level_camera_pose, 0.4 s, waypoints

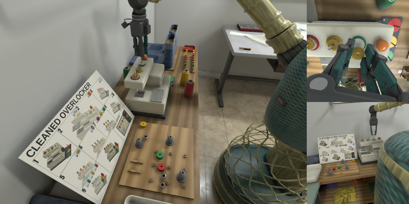R -61 354 782, 1 100 -1, 45 0 89, 24. Base. Camera 617, 0 66 75, 100 0 0
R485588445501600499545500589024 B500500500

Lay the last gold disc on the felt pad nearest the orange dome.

R485590445501600500545500589022
